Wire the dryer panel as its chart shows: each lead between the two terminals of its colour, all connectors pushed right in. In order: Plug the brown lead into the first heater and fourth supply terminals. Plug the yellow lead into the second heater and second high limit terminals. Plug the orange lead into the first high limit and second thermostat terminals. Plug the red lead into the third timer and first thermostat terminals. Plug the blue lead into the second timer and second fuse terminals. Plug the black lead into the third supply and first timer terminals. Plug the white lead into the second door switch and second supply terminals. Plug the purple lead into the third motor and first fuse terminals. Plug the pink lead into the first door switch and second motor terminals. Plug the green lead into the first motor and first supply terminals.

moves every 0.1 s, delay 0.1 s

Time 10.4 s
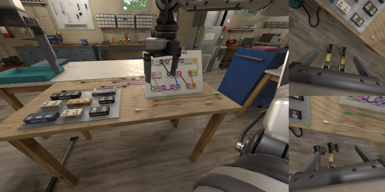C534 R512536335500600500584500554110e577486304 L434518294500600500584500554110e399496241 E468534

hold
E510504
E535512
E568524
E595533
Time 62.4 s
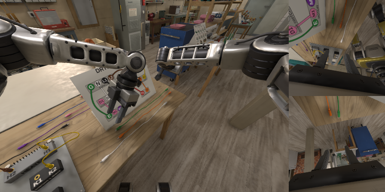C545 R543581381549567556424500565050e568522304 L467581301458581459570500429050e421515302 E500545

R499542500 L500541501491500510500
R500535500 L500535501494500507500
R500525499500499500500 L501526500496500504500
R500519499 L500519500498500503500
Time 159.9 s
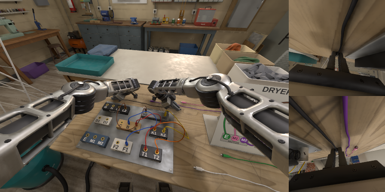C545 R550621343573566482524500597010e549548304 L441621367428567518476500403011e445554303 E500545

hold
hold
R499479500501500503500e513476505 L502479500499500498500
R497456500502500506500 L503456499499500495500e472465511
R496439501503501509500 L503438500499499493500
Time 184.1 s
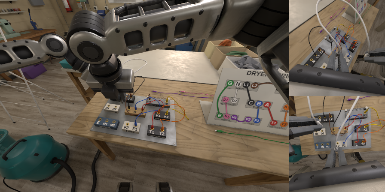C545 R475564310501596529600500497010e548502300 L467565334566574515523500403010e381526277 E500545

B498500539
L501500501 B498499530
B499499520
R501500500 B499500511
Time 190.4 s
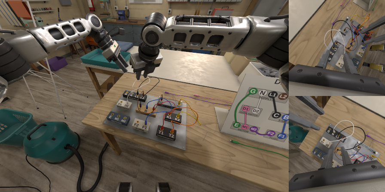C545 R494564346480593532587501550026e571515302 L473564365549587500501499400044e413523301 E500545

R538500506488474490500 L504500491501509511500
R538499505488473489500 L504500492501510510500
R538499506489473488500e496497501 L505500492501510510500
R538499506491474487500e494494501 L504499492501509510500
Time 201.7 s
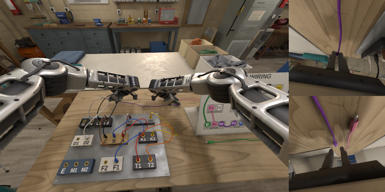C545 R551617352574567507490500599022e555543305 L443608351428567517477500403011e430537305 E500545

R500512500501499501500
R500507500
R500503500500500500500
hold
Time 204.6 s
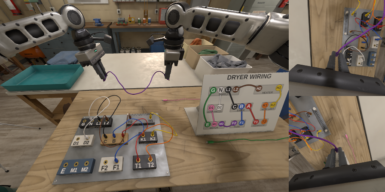C545 R521563344499600501519499598011e578515300 L449564345522598497489500401011e395523290 E500545

R466501488505525515500 L502501490499495489500e483505485
R465502488506525514500 L502501490499495489500
R465501488507525513500 L502500490500495490500
R465501488508525512500 L502501490500495490500
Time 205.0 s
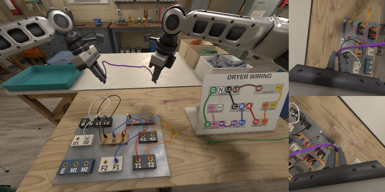C545 R506563339481597512553500585011e580517300 L450564340537593499498500400011e389525285 E500545

R465501488510525512500 L502501490500495489500
R464501488511526511500 L501501490500495489500
R464501489511526510500 L502501490500495490500
R465501490512525508500 L502501491500495490500
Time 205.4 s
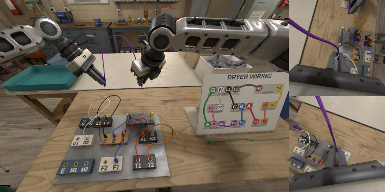C545 R491564334474590535581500559011e577516301 L451564336551586503505500400011e382528278 E500545

R466501490513525507500e456489508 L502501491500495489500
R466501490513524506500 L502500491501495490500
R470500492512521504500 L501500491501495491500
R477500494509517503500 L501501493501496493500
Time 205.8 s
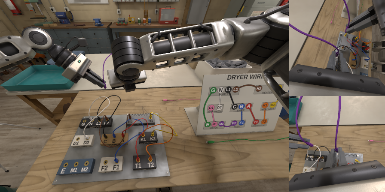C545 R476564330483579559596500528011e559512304 L452565332562578508512500401011e377531271 E500545

R487500496505510502500 L501500497
R496500498502504501500 L501500499500500499500
hold
hold
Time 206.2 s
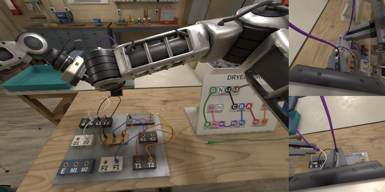C545 R471564328489574566599501515011e547512304 L452565331566575510515500401011e375532267 E500545

hold
hold
hold
L500501499
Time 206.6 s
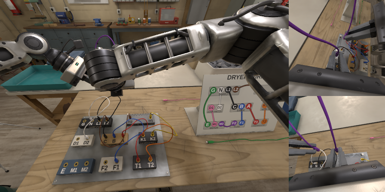C545 R471564328489574566599501515011e547512304 L452565331566575510515499401011e375532267 E500545

hold
L500500500
hold
hold
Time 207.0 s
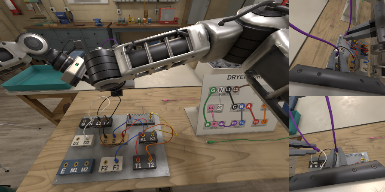C545 R471564328489574566599501515011e547512304 L452565331566575510515499401011e375532267 E500545

L500500500
hold
hold
hold
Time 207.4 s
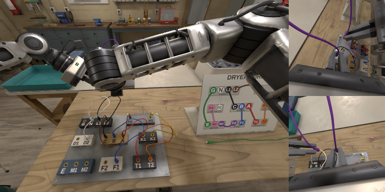C545 R471564328489574566599501515011e547512304 L452565331566575510515500401011e375532267 E500545

hold
hold
B495500502
B484500508
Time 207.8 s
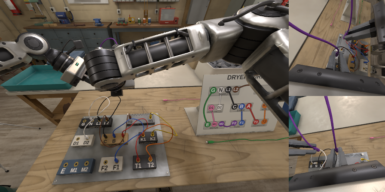C545 R471564328489574566599501515011e547512304 L452565331566575510515499401011e375532267 E500545

B469500515
B456499521
B446499526
B441498529
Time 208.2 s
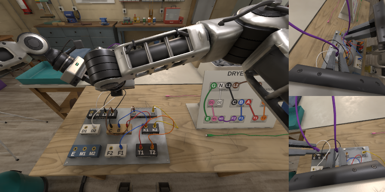C545 R471564328489575566599501515011e548512306 L452565331566575509515499401011e376532271 E500545

B439498530
R499500500 B441498529
L500500500 B447499526
R500500501 B457499521
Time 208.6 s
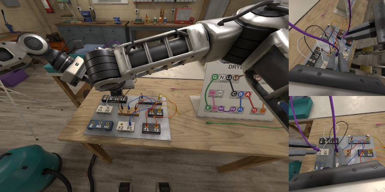C545 R471564328489574566599500515011e548512307 L452565331566575510515500401011e376533271 E500545

L500501501500500500500 B470500515
L501501502 B484500508
R501501502
hold
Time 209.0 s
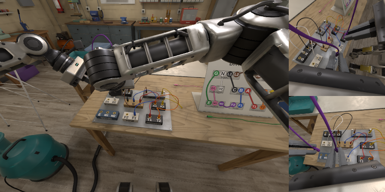C545 R471564328489574566599500515011e547512305 L452565331566575510515500401011e375533267 E500545

hold
hold
hold
hold
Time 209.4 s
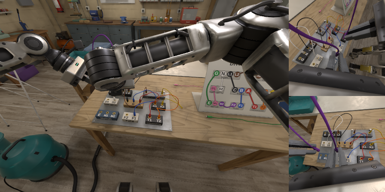C545 R471564328489574566599501515011e547512304 L452565331566575510515500401011e375533267 E500545

hold
hold
hold
hold
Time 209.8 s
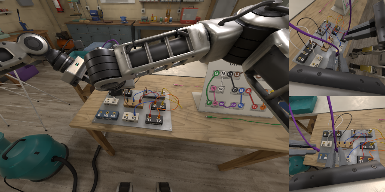C545 R471564328489574566599501515011e547512304 L452565331566575510515500401011e375533267 E500545

hold
hold
hold
hold
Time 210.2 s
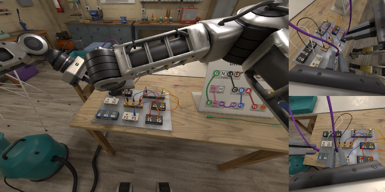C545 R471564328489574566599501515011e547512304 L452565331566575510515500401011e375533267 E500545

hold
hold
hold
hold
R500515498 L500515498
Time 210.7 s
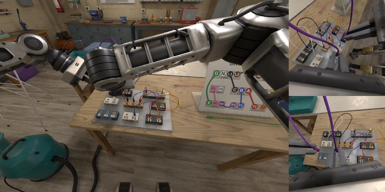C545 R471564328489574566599501515011e547512304 L452565331566575510515500401011e375533267 E500545

R500531497 L500531497
R499546498 L500546498
R499553499e490528503 L500552499
R500555499e491527502 L500554499
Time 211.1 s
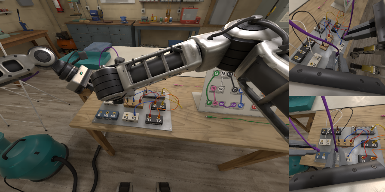C545 R471576328490574566599500515011e546519305 L452576330566575510515500401011e375536266 E500545

R500550499e492528501 L499549499
R500543500e493524501 L499542499501499500500
R501535500 L500535500
R500526500 L500526500e503506503
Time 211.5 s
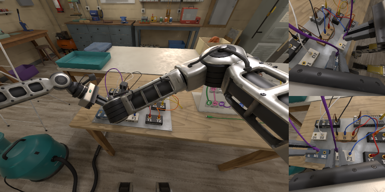C545 R471597327490574566599500515011e542530306 L452597330566574510515500401011e376542266 E500545

R500519500 L500518501500500500500
R500511499 L500510500
R500504499
hold
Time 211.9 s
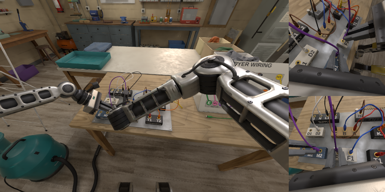C545 R471606327489574566599500515011e541535305 L452606330566574510516500401011e377545267 E500545

hold
hold
hold
R500500501 L500500501
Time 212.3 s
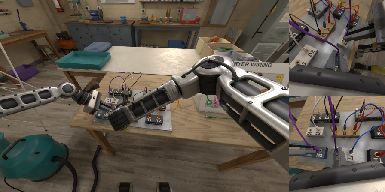C545 R471606327489574566599500515011e541535306 L452606330566574511516500401011e377545267 E500545

R501500502 L500499501
hold
hold
hold
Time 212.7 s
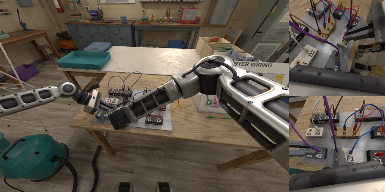C545 R471606328489574566599501515011e541535306 L452606330566574511516500401011e377545267 E500545

R500503500 L500504500
R500507500 L500508500
R500509500 L501510500
R500509499 L500509500
R500510499 L500510499
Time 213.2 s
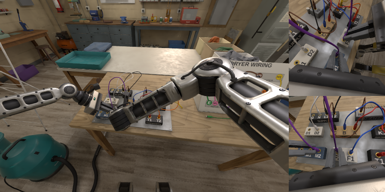C545 R471608328490574566599500515011e541537305 L452608330566574511516500401011e377546267 E500545

R500510500 L500512499
R500512500 L500515499
R500514500 L500515500
L500514499
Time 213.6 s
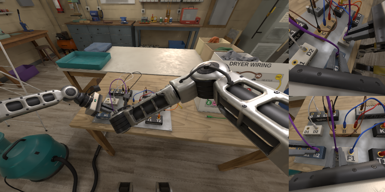C545 R471611328489573567599501515011e540539306 L452610331567573511516501401011e378548268 E500545

hold
hold
hold
hold
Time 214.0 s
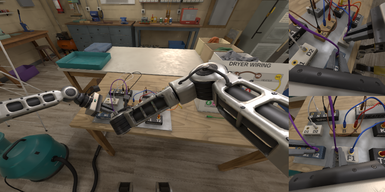C545 R471612328489572568599500515011e540540306 L452611331568573512516501401011e377548268 E500545

hold
hold
hold
hold
R500505500 L500508500
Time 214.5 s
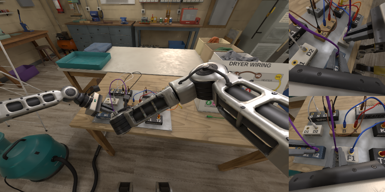C545 R471612328489572568599500515011e540540306 L452610331568573512516501401011e377548268 E500545

R500501500497499499515 L500502500498500503515
R500500499 L499501500
hold
hold
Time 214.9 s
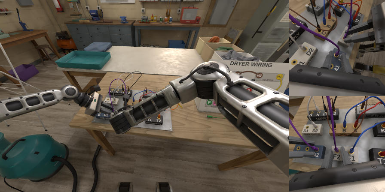C545 R471611327490574566599500516026e541539305 L452610330566574510516500401026e378547267 E500545

R500497500 L500496500500500500500
R500481498e499486501 L498481500
R500462495e501475502 L494463500499500500500
R501448493500500499500e505468502 L492449499e496491496
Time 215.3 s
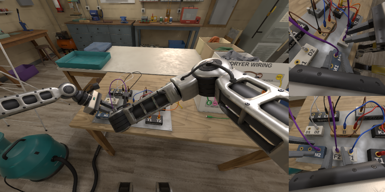C545 R471606327489574566599500516026e541537305 L452605330566574510516500401026e377546267 E500545

R501442492e507466501 L492443499e492480492
R501438494e507464499 L493440499e492475493
R503439496500499500500e512466497 L495440501500500500505e497479497
R514447502496493499500e532471497 L499449507499498501500e502485504
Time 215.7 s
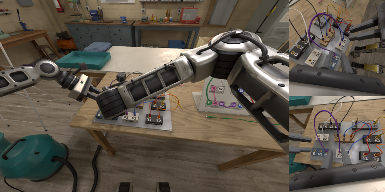C545 R472581324490574566599499516026e544522306 L448580330566575510516499401026e374537264 E500545

R528458509492486498500e553476495 L504460514499495503511
R540474515489480498500 L508475519499493506500
R545487517488477496500 L509488522499492507506
R547495518488475495500 L509496523498491506500
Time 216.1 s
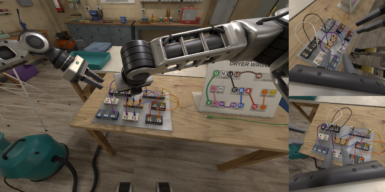C545 R485565328478582553593500538026e564513304 L450565336560579514524499403043e376532268 E500545

R547498518489475494500 L508499523498491506500
R548499518489475493500 L509500522498491506500
R548499519490474491500 L509501522498491506505
R547500519491474490500 L508501522498491507500
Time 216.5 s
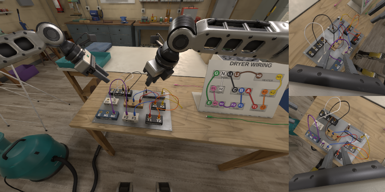C545 R505564336471591529573501568026e587516296 L454565345551584519536499407048e382530277 E500545

R547500519492474489500 L508500522498491507500
R547500519493474489500 L509500522498491506500
R547500519494474488500e498498501 L509501523498491506500
R547499519495474488500e495494502 L509501523497491506500
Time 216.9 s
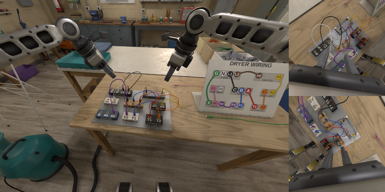C545 R525564344478597508542502591026e592519294 L457565355540589522549500413048e390527286 E500545

R547498519496474487500 L509500522497491506505
R546499519498475487500 L509500521497491505500
R544499519499476487500 L509500521497492505500e527491516
R537499516500479489500 L507500518497493505497e526491514
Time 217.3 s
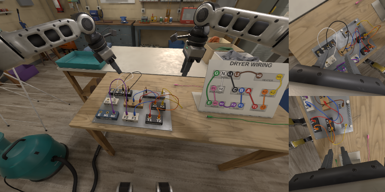C545 R545563352495600498507503600026e590517295 L461565364530593522560500420053e401524294 E500545

R528499512501483491500 L505500514498495504500e521493510
R516500507501491495500 L503500508499497502500
R505499503500497498500
hold
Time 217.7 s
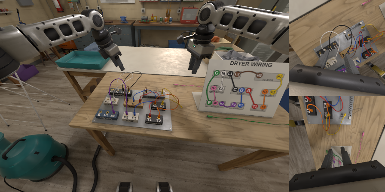C545 R555562356505600498487503599026e588516295 L463564369524595520565500424050e410521299 E500545

hold
R500501500
hold
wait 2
B502500497
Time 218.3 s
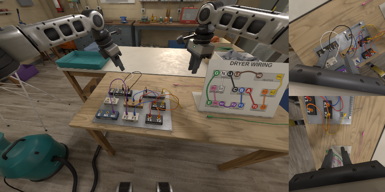C545 R555562356506600498487503599026e588516296 L463564369524595521565500424050e410521299 E500545

B508500486
B515500472
R502501501 B522499457
L502501501 B528498445
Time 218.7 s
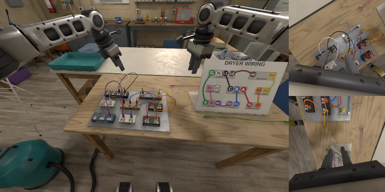C545 R555562356506600498487503599026e587516296 L463564369524595521565500424050e409521296 E500545

B533498435
B537498429
L501500501 B538498426
R501500500 B538497427
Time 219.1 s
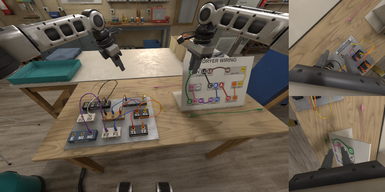C545 R555562356506600498487503599026e587516296 L464565369524595521565500424050e408521294 E500545

R501500499 B536497431
B532498437
L499500499 B527499447
B520499459
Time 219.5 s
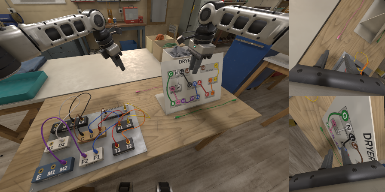C545 R556562356506600498487503599026e587516295 L464565369524595520565500424050e409521296 E500545

R499500500 L498500499 B513500474
R499500500 B506500488
R497499500 L497499499
hold
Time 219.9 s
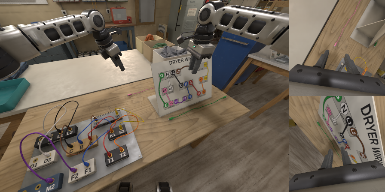C545 R555562356506600498487503599026e588516295 L463565369524595521565500424050e410521299 E500545

hold
R501500500
hold
hold
hold
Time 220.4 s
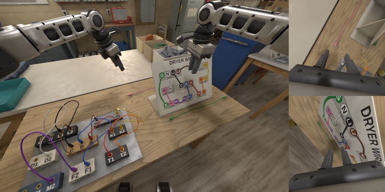C545 R555562356506600498487503599026e588516296 L463564369524595521565500424050e410521299 E500545

L501519499
L502539499501500499500
L502555500
L501559500501500499500e497526499
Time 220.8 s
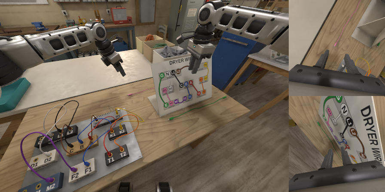C545 R555562356506600498487503599026e588516296 L464575369525595521565500424050e409525299 E500545

L500555499e499524499
L500545500501500499500e501521500
L500534500e501516499
L500524500
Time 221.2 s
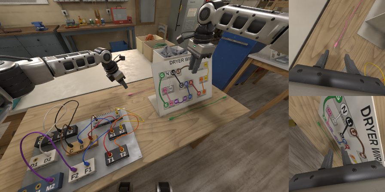C545 R555562356506600498487503599026e588516296 L464597369526594522565500424050e408535299 E500545

L500513500
hold
hold
hold
